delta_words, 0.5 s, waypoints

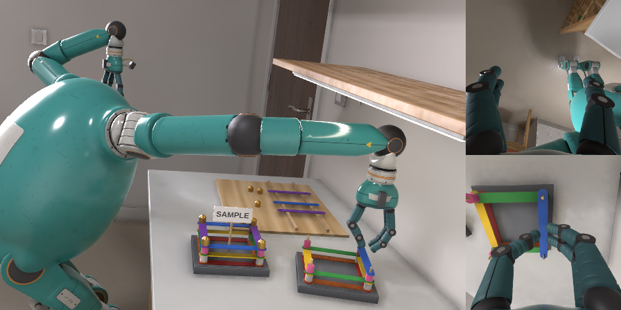R 353 438 1043, -1 100 0, 100 1 -6, 8, tips 0 -13 146, 12 12 146, -12 12 147. L -410 301 1837, 0 100 -1, 57 -1 -82, 126, tips 0 75 145, 12 -74 147, -12 -74 147. Base. Camera 537, 3 25 97, 99 -11 0

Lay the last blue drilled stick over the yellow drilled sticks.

R left 32 up 2 away 141 ccw 32 open 1t500499500i500500500m500500500 L right 0 B500500500
